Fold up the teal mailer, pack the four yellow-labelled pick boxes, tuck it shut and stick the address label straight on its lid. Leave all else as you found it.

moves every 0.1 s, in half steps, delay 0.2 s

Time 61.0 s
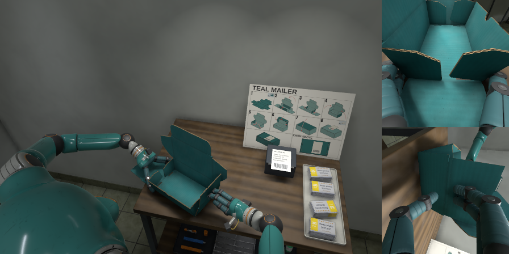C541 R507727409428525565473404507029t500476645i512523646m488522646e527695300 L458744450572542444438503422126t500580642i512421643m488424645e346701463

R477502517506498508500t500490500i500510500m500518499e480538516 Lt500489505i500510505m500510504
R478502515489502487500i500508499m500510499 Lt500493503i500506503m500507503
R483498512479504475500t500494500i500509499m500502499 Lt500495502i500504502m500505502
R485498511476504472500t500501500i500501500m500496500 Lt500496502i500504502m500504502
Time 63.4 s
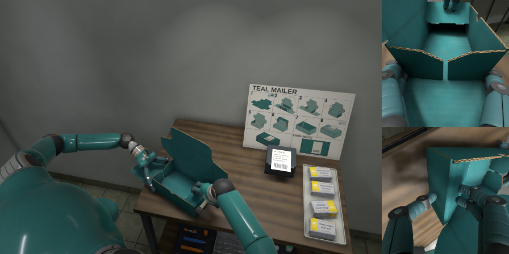C541 R497733416476584549426452547034t500476644i512529646m488525646e533678315 L457744450572542444438502422126t500575645i512426646m488427646e346701463

R492510506479510468500t500502500i500494500m500497500 Lt500483506i500514505
R493512504481510469500i500495500 Lm500517505
R491514504484510470500t500503500
R491516504488510473500t500505499i500496500m500498500
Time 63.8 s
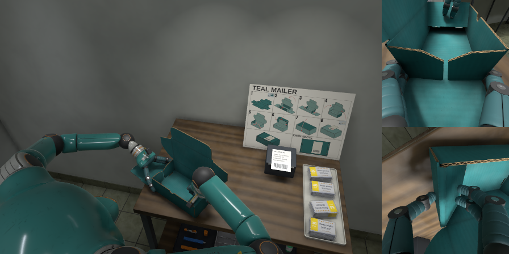C541 R496735417500594535422478558032t500476645i512527646m488524646e532676329 L457744450572542444438502422126t500577644i512425646m488427647e346701463

R494518501493508476500t500506499i500496500m500497500 Lt500481506
R497520497499504479500t500508498i500496500m500497500
R499520496500502484500t500509498i500496500m500496500
R499518496501502488500t500509497i500495499m500496499e495504513
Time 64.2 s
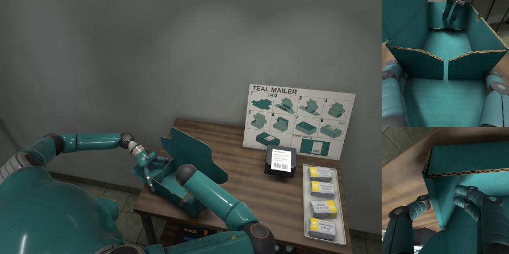C541 R496738417523593529424498564028t500477645i512523646m488521646e529677341 L457744450572542444438502422126t500577644i512426646m488427647e346701463

Rt500509498i500494499m500495499
Rt500509498i500494499m500495499
R496506499t500509498i500494499m500495499
Rt500511497i500494499m500495499
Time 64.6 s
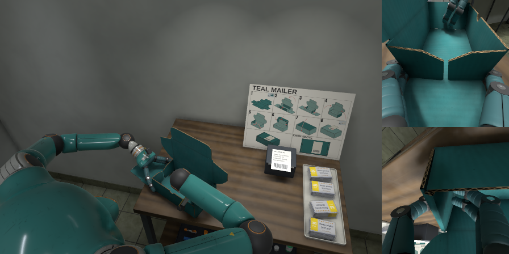C541 R497739416529591530425502566020t500481644i512519645m488517645e529677342 L457744450572542444438502422126t500577644i512426646m488427647e346701463

Rt500511496i500494498m500494498
Rt500512496i500494498m500494498
Rt500513495i500494498m500494498
R494504501500500502500t500513495m500494498
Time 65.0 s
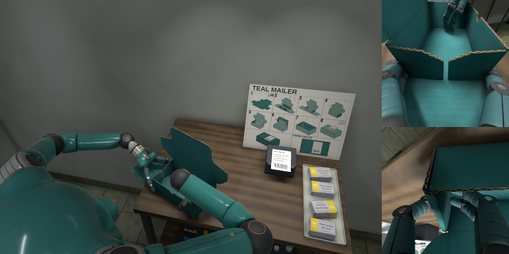C541 R497739416529591529425503566014t500484643i512515645m488514644e529677342 L457744450572542444438502422126t500577644i512426646m488427647e346701463

R495506497500500500500t500514495i500495499m500494498
R497508495502498499500t500514495i500495499m500494498
R497508493503498497500t500514495i500494499m500493498
R497508495502498499500t500513495i500494499m500492498 Lt500483506m500518505
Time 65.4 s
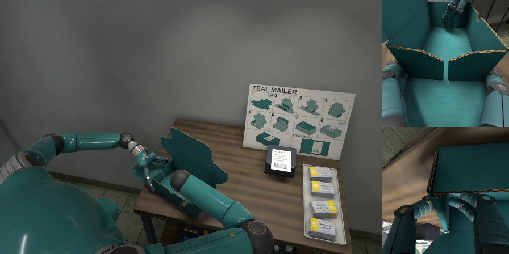C541 R498740415530591530425503566007t500487643i512512644m488511644e529677342 L457744451572542444438502422126t500577644i512426646m488427647e346701463

R497506495503498503500t500513494i500492498m500490496
R497506495504496507500t500514493i500491497m500488495
R499506498504496509500t500515493i500490497m500487495
R499506498506494512500t500516493i500490496
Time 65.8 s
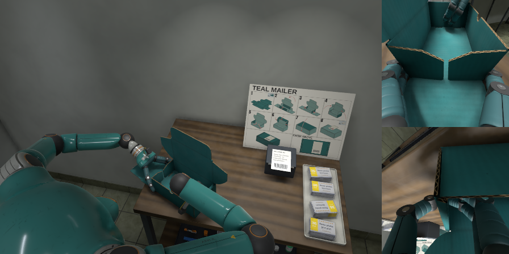C541 R498740415529589534424500565004t500490642i512511645m488511645e530678339 L457744451571542444437502422126t500577644i512426646m488427647e346701463

R499506496512488517500i500489496m500486494
R501506496517484523500
R501504494519484525500
R499504496515486522500
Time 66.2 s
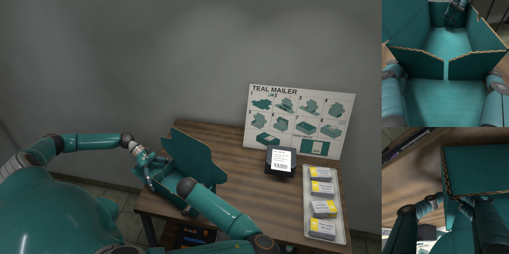C541 R498740415517588544420486559003t500491642i512512645m488511645e532677329 L457744451571542444437502422126t500577644i512426646m488427647e346701463

R499504498509492512500
Rt500514493i500487494m500484492
hold
hold
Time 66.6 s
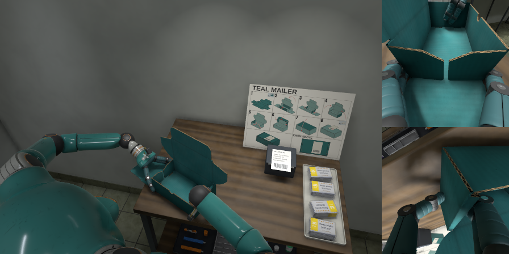C541 R498740414506586551419474553003t500492642i512512646m488512646e533677321 L457744450571542444437502422126t500577644i512426646m488427647e346701463

R496506501495502497500
R494510501490506489500
R493512503487508487500t500513494i500486494m500483492
R493516503486508489500 Lt500486505i500510504m500514504
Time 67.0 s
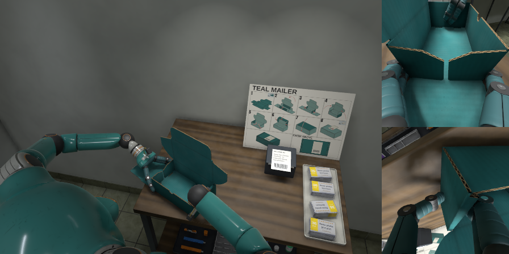C541 R498740414511587548419479555003t500492642i512512646m488512645e533677324 L457744450571542444437503422126t500577644i512426646m488427647e347701463

R494518501490508491500 Lt500496502i500503502m500505502
R496520501491506494500 Lt500501500i500499500m500499500
Rt500515492m500487494 Lt500502499i500499500m500498499
Lt500502498i500498499m500497498
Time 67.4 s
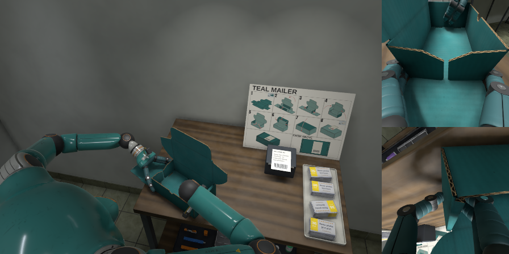C541 R498740415520589542421490561003t500491642i512511645m488511645e531678331 L457744450571542444437503422126t500579644i512424645m488426647e347701463

Lt500502498i500498498m500497498
L497500505t500508494i500492494m500490493
L468500530i500492494m500491495
L437500557t500504497
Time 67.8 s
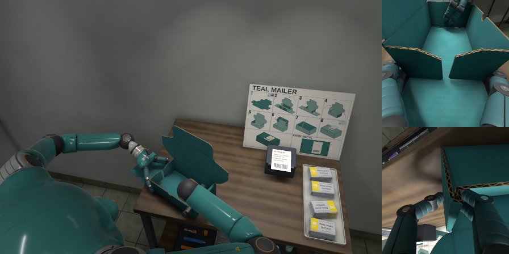C541 R498740415521589541421490561003t500491642i512511645m488511645e531678332 L457744450572542444438503422126t500582641i512420643m488423645e347701463

L420500570t500500501i500498499
L423494566502500500500t500493505i500504503m500505503e459472501
L444468547507504504500t500493505m500506504
L465436525515506508500t500492505i500505504m500506504
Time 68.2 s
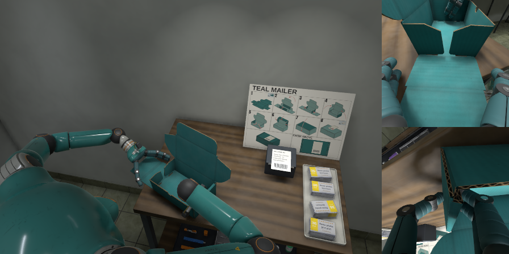C541 R498740415521589541421490561003t500491642i512511645m488511645e531678332 L444744462572542445438503422126t500588638i512413639m488415640e339699462

L482412508520510511500t500494503i500505503m500506503
L490400498522512511500t500495502i500506503m500507503
L493394494524512512500t500496502i500507504m500507503
L497398493524512512500t500498501m500504502e499418514
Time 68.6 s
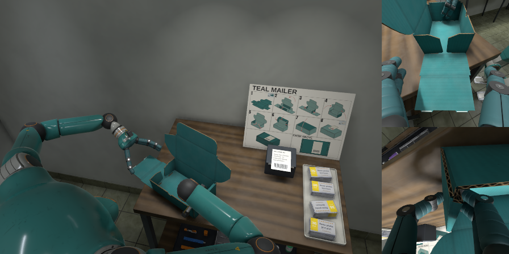C541 R498740415521589541421490561003t500491642i512511645m488511645e531678332 L436729466566553447433508426126t500579643i512419643m488422645e333686465

L511428488525516508500t500499501i500504502m500506501
L525462481526520504500t500498501i500506501m500505500
L533480475526524504500t500496501i500506501m500504500
L535482475526526502500t500495500i500505500m500504499
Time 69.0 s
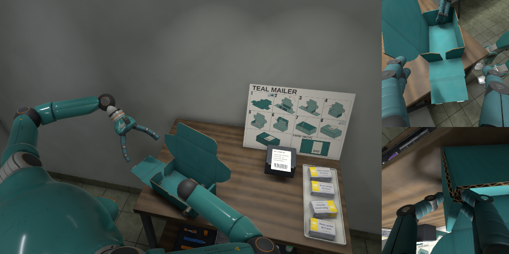C541 R498740415521589541421490561003t500491642i512511645m488511645e531678332 L438710463555568452424518438126t500576645i512427646m488431647e335670469

L536484476526526502500t500495500i500505500m500504500
L536484476528524502500t500496500i500504500m500504500
L535484475528524502500t500496500i500504500m500505500
L535482475526526502500t500496500i500504500
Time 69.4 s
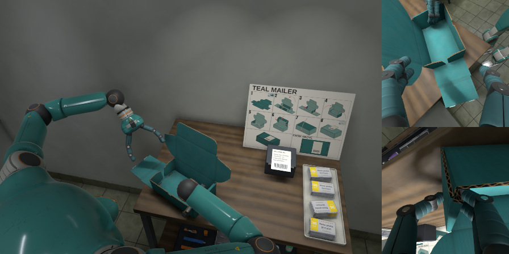C541 R498740415521589541421490561003t500491642i512511645m488511645e531678332 L444707458546577456414526456119t500570646i512433647m488435647e343669471

L535484475526526502500t500496500i500504500m500505500
L535484475526524502500t500496500i500504500m500505500
L535486475526524502500t500497500i500504500m500505500
L535488475526526502500t500497500i500504500m500505500
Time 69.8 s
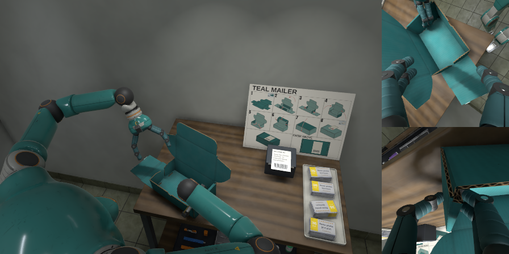C541 R498740415521589541421490561003t500491642i512511645m488511645e531678332 L451704453537586465407531479109t500565646i512438647m488441647e355667474

L536502480522528503500t500497500i500504500m500505500
L535514481516528502500t500496500i500504500m500505500
L535518483514528501500t500496500i500504500m500505500
L535518483514528503500t500496500i500504500m500505500
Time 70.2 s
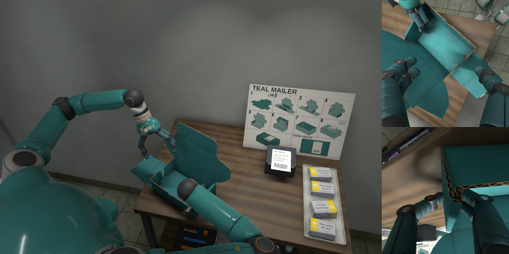C541 R498740415521589541421490561003t500491642i512511645m488511645e531678332 L459703448529592474405531504099t500561646i512443647m488447647e368665475

L537518484514528503500t500496500i500504500m500505500
L535520483514528503500t500496500i500504500m500505500
L535520481514528501500t500496500i500504500m500505500
L535520481514528501500t500496500i500504500m500505500e550494489
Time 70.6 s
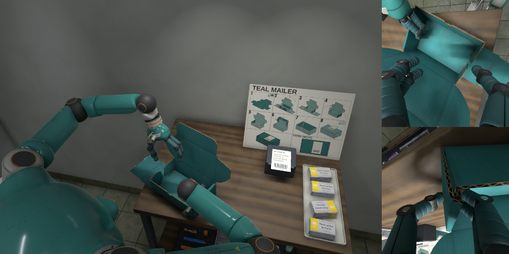C541 R498740415521589541421490561003t500491642i512511645m488511645e531678332 L466707444522595478408528527089t500556646i512447647m488452647e381666473

L535518481514528503500t500496500i500504500m500505500
L535518483514528503500t500496500i500505500m500505500
L535516483514528501500t500496500i500505500m500505500
L535520483514526501500t500496500i500505500m500505500
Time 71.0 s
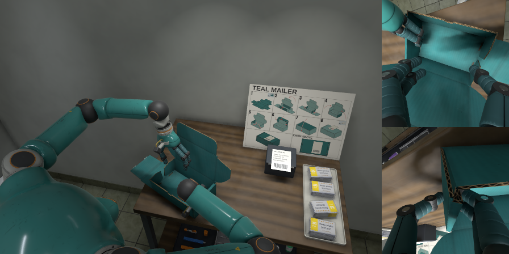C541 R498740415521589541421490561003t500491642i512511645m488511645e531679332 L473711439516597484416522549080t500551646i512452647m488458647e392665470

L539518480510516502500t500496500i500505500m500505500
L542518477505506503500t500496500i500505500m500505500
L545516475t500496500i500505500m500505500
L542516479501500502500t500496500i500505500m500505500
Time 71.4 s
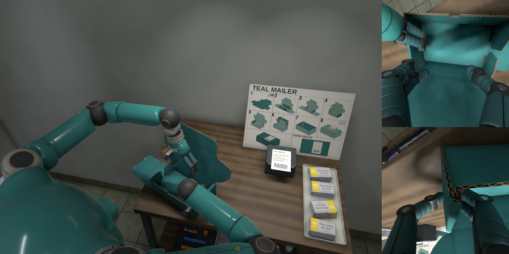C541 R498740415521589541421490561003t500491642i512511645m488511645e531679332 L482715435512599490424516564068t500546646i512458647m488464647e405666464

L525512487t500496500i500505500m500505500
Lt500495500i500505500m500505500
Lt500495500i500505500m500505500
Lt500495500i500505500m500505500
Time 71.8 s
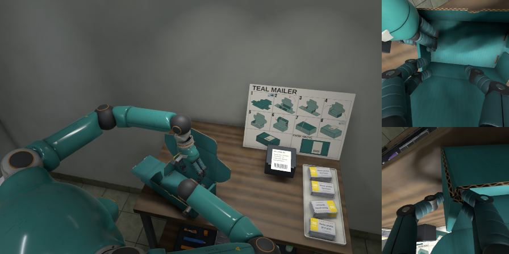C541 R498740415521589541421490561003t500491642i512511645m488511645e531679332 L488717431511599491424514564058t500541646i512464647m488470647e412666460

Lt500495500i500505500m500505500
Lt500495500i500505500m500505500
Lt500495500i500505500m500505500
Lt500494500i500506500m500505500
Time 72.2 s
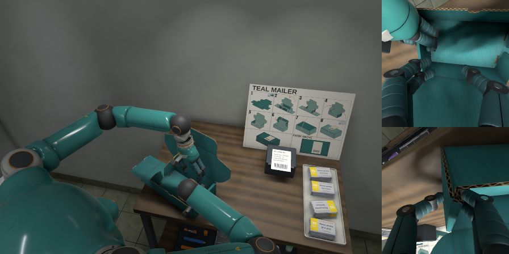C541 R498740415521589541421490561003t500491642i512511645m488511645e531679332 L488717431511599491424514564046t500535646i512469647m488475647e411666460

Lt500494500i500506500m500505500
L516506493t500494500i500506500m500505500
L535512483501500502500t500494500i500506500m500505500
L544516477503500503500t500494500i500506500m500505500
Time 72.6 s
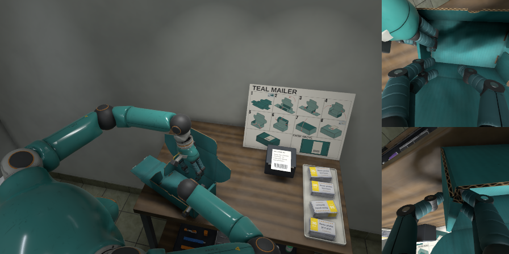C541 R498740415521589541421490561003t500491642i512511645m488511645e531679332 L488717431511599491424514564035t500529646i512475647m488481647e411666460

L544518477503500503500t500494500i500506500m500505500
L544518477t500494500i500506500m500505500
L545516475501500502500t500494500i500506500m500505500
L531512482t500494500i500506500m500505500
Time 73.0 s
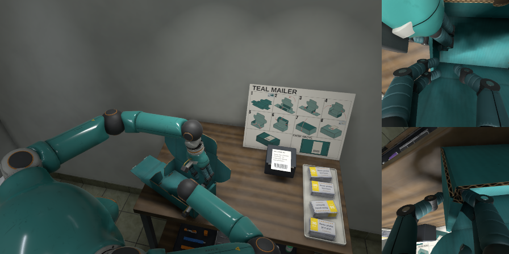C541 R498740415521589541421490561003t500491642i512511645m488511645e531679332 L498721426509599492424511564019t500521646i512483647m488487647e422667451

L513506495502500500500t500494500i500506500m500505500
L503502503t500494500i500506500m500505500
Lt500494500i500506500m500505500
Lt500494500i500506500
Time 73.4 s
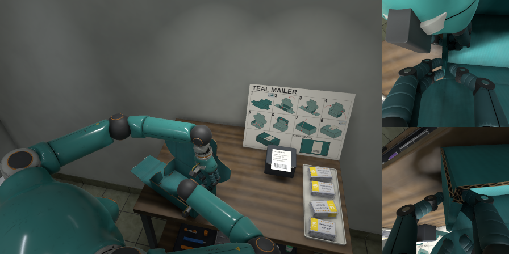C541 R498740415521589541421490561003t500491642i512511645m488511645e531679332 L502723423508600494424510564006t500514646i512490647m488492647e426667447

Lt500494500
Lt500498499i500502499m500502499
Lt500492496i500507497m500506497
Lt500485492i500512494m500511494
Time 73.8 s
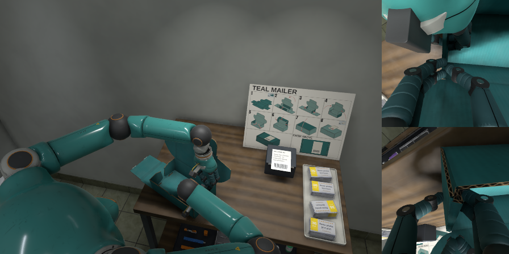C541 R498740415521589541421490561003t500491642i512511645m488511645e531679332 L502723423508599494424510564000t500508646i512495647m488496647e426667447

Lt500479489i500516492m500516492
Lt500487493i500510495m500510495
Lt500495497i500505498m500505498
L501510502t500502500i500499500m500499500
L501524502
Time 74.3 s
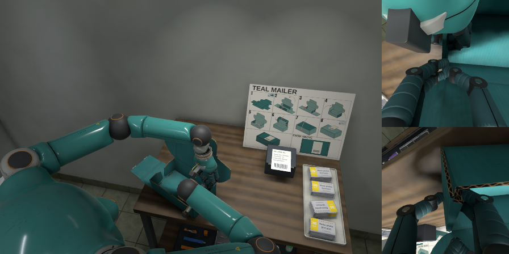C541 R498740415521589541421490561003t500491642i512511645m488511645e531679332 L502723423508599494424510564000t500503644i512499645m488499645e426667447

L500528500
L500524500
R496520499496500499500 L502520500
R496520499493502496500 L500526502t500499500e499506498
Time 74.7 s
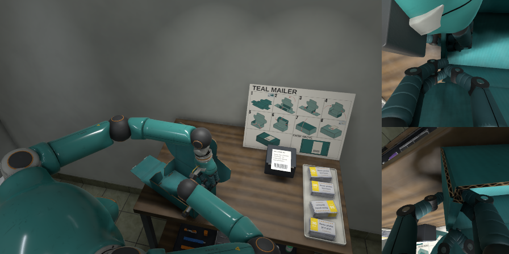C541 R498740415521589541421490561003t500491642i512511645m488511645e531679332 L502726423508599494424510564000t500506644i512498645m488498645e426669447

R496522501491504496500 L500530502e498508500
R496524501491504496500 L499532504i500498502m500498502
R496524499492502498500 L499534504
hold
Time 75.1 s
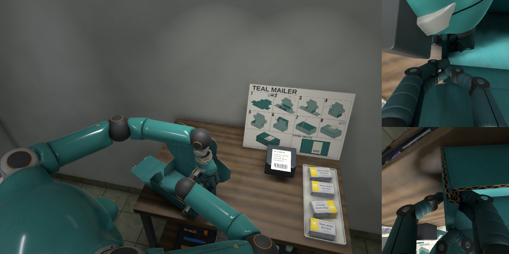C541 R498740415525589538422495563003t500491642i512511645m488511644e530679335 L503727423509599493424511564000t500507644i512500643m488500643e426669447

hold
L497522503
L497514503
L499504504t500499499m500497502
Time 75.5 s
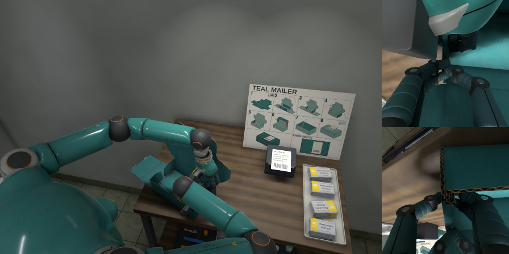C541 R498740415527589537423497563003t500491642i512511645m488511644e530679336 L503727423509599493424511564000t500507645i512500643m488500643e426669446

L500496502
L500496502i500498501
R496522499 L499498504
R496520499 L499504504t500499500
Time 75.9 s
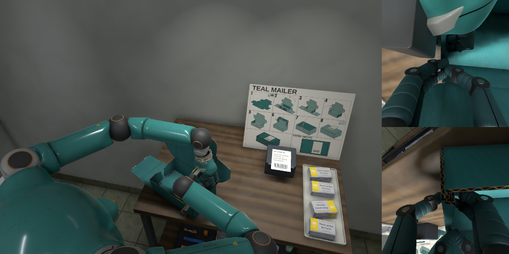C541 R498740415526589537423497563003t500491642i512511644m488511644e530679336 L502726423508599493424510564000t500507644i512498645m488498645e426669447

R496516499 L500510502
R498512500 L500514502
R498508500 L500516502i500500501m500500501
R498504501 L500520502i500500501m500500501
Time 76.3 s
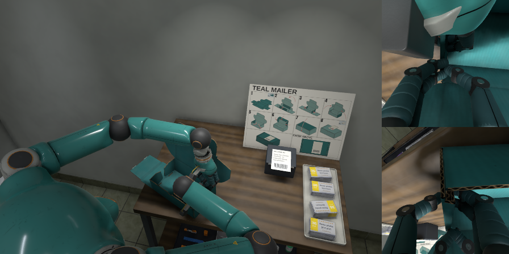C541 R498740415526589537423497563003t500490642i512511645m488511644e530679336 L502726424508599494424510564000t500507644i512498645m488498645e426669447

R498502501t500512495i500490496m500490496 L500524502
Rt500504499i500496499m500497499 Lm500499501
R498502501t500499500i500501500m500501500 L497524503
Rt500498500i500502500m500502500
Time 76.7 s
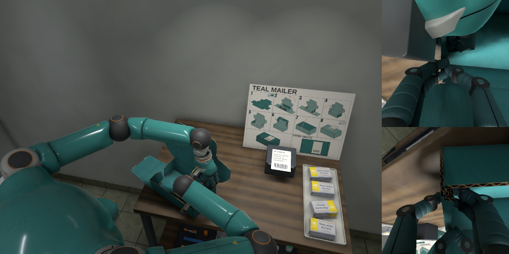C541 R498740415526590536423497563004t500490643i512511645m488511645e530678336 L502726423509599493424511564000t500507645i512499644m488499645e426669447

Rt500497500i500503500m500503500
Rt500497500i500504500m500504500
Rt500493501i500507501m500506501
Rt500492502m500506501
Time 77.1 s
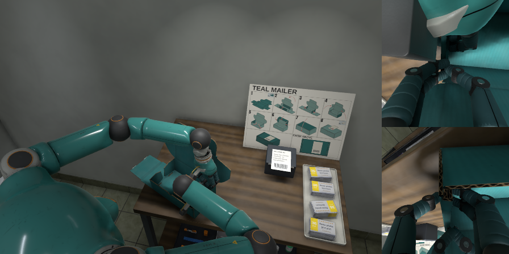C541 R497740415526590536423497563011t500486643i512514645m488514645e530679337 L502727423509599493424511564000t500507645i512499644m488499644e426669447

R502502500i500505501m500505501
Rm500504501
Rt500502501i500497501m500497501
R502502500503498503500t500503500i500496500
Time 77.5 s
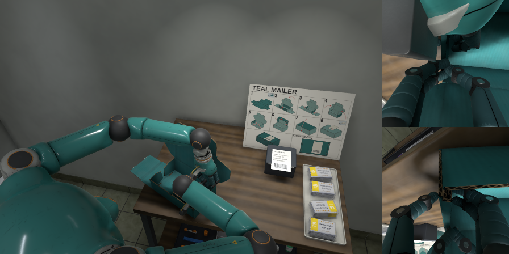C541 R497740415526590536423497563025t500478645i512520646m488520646e530679337 L502727423509599493424511564000t500507645i512499644m488499644e426669447

R502500499506496508500t500504500i500495500m500495500
R504500499506496510500t500504500i500494500m500495500
R504502499506494508500t500504501i500495500m500495500
R504502501506494508500t500504501i500495500m500495500
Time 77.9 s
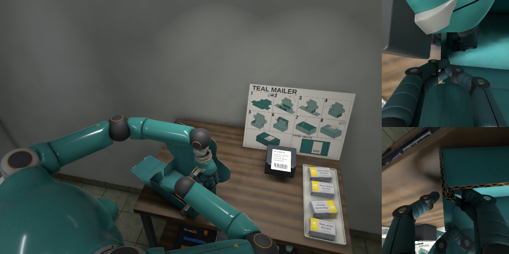C541 R497739414521589539422491561016t500482645i512516647m488516647e531678333 L502727423509599493424511564000t500507645i512499644m488499644e426669447

R504500501506496508500t500505500i500494500m500495500
R502500500505496505500t500506500i500494500m500494500
R500502500501498502500t500501500i500494500m500495500 Li500498501
R498506501499502498500t500501499i500499499m500494500 L500508498
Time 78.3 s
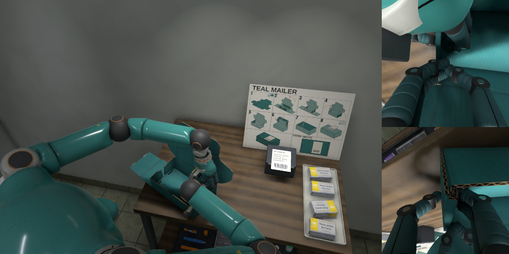C541 R498740414516589544420486559008t500485646i512511647m488511647e532678329 L502729424508599493424510564000t500507645i512499645m488499645e425670447

R498510501495504495500t500508496i500494497m500497498
R500512502494506492500t500518492i500489494m500492495 L500510500
R500514502492506492500t500525488i500483492m500486492 L502510500
R498516501492504492500t500526487i500482491m500484492 L500512500
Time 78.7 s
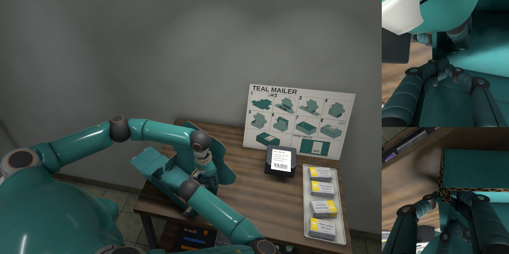C541 R498740414519589542421488560005t500486646i512509647m488507647e532679330 L502729424508599494424510564000t500507645i512499645m488498645e425670447

R498518501492504492500t500525487i500482492m500485493 L500514500
R498520501491506494500
R498522500491506494500 L502514499
R498524500 L502514499
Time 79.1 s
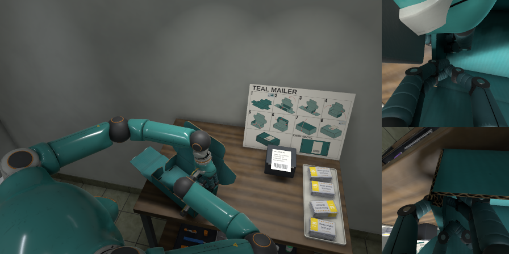C541 R498740415526589537423496563003t500487645i512508646m488506645e530679335 L502729424508599494424511564000t500507645i512499645m488499645e425671447

hold
hold
hold
R498516500 L500508502
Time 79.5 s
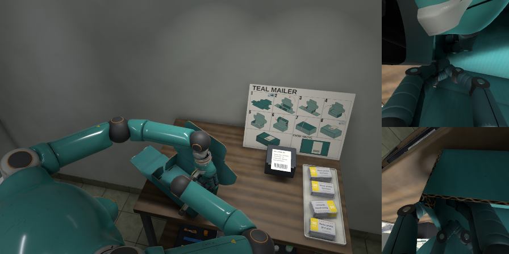C541 R498741415529589535424500565003t500487646i512508646m488506645e529680338 L502730424508599493424511564000t500507645i512499645m488499645e425671447

R498512500 L497504503m500499500
R498506500 L495502505
R498502500 L495498505
R498502500i500482492m500484492 L495492505
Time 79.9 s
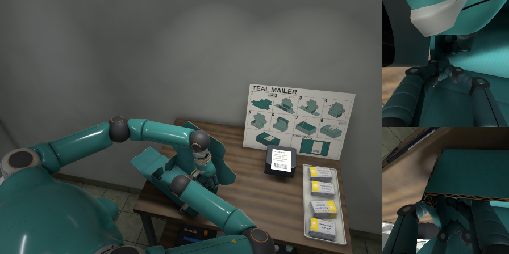C541 R498740415529589534424500565003t500487646i512508646m488506645e529680338 L501730425508599493424511564000t500507645i512499645m488499645e425671448

R500502500 L497486503
R500502500 L498484501m500501500
L498486501
L500488498t500498499
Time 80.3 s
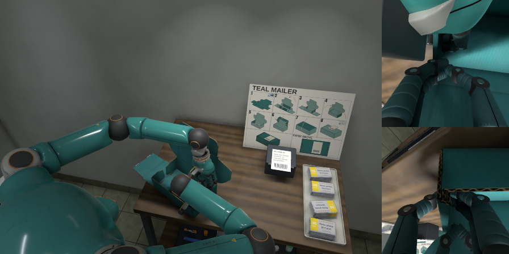C541 R497740415529590534424500565003t500487645i512508646m488507646e529680339 L500728425508599494424510564000t500507644i512498645m488498645e424670449

L505490495i500501500
L511492490
L513494489t500498500
Rt500523488i500481491m500482491
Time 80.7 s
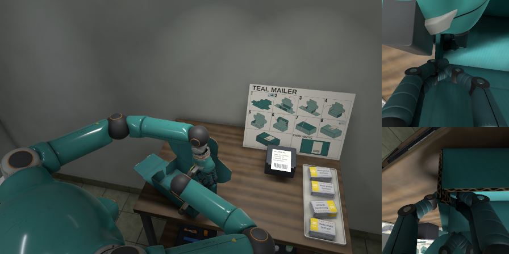C541 R497740415529590534424500565003t500487645i512508646m488507646e529679339 L501724425508599494424510564000t500507644i512498646m488498646e425668448

hold
Lt500498499
L500502500
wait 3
R500504500
hold
hold
L503506497500502500500
L504510493500506500500
